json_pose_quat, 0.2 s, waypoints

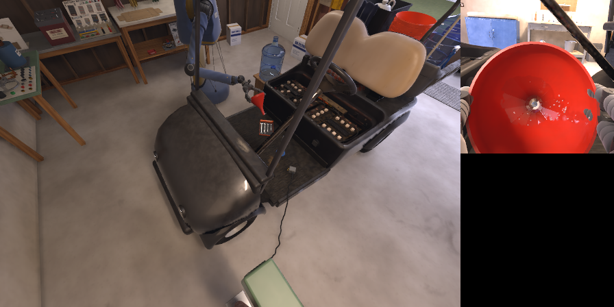R 681 -858 678, 65 -75 -15, -76 -66 0, 144, tips 0 -92 176, 15 75 179, -15 73 180. Base. Camera 682 -2354 1822, -10 58 -81, 99 16 0
{"arm": {"position": [0.681, -0.858, 0.678], "rotation": [0.269, 0.690, -0.316, 0.593], "gripper": 0.144, "thumb": [0.000, -0.092, 0.176], "index": [0.015, 0.075, 0.179], "middle": [-0.015, 0.073, 0.180]}, "base": [0.000, 0.000, 0.000]}

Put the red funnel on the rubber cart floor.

{"arm": {"position": [0.647, -0.894, 0.638], "rotation": [0.290, 0.677, -0.337, 0.586], "gripper": 0.129, "thumb": [0.000, -0.080, 0.180], "index": [0.015, 0.064, 0.181], "middle": [-0.015, 0.065, 0.181]}}
